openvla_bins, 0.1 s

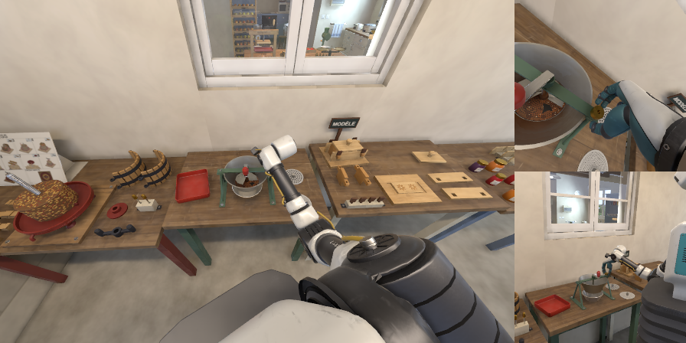R 69 -26 811, -1 68 73, -8 -73 68, 36, tips 15 21 125, 24 72 125, 6 72 125, -10 40 66, -22 40 59. Base. Head -29 47. Camera 760, 0 -69 -73

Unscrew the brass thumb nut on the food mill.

128 128 128 128 157 158 96 128 128 128 128 128 128 128 128 128 128 128 128 128 128 128 128 128 128 128 128
